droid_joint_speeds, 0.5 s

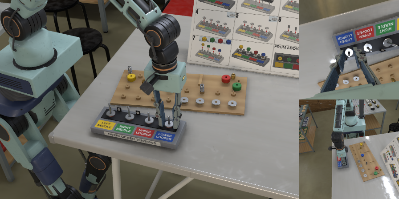R joints 6 35 -4 89 3 56 -108, 568 -83 51, 0 0 -100, -99 -13 0, 28. Torso joints 396. Base. Camera 1003 -885 870, -40 66 -63, 88 46 -8

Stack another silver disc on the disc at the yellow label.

[0.00, -0.03, 0.00, -0.02, 0.00, 0.04, 0.00, 0.75, 0.000, 0.000, 0.000, 0.000]
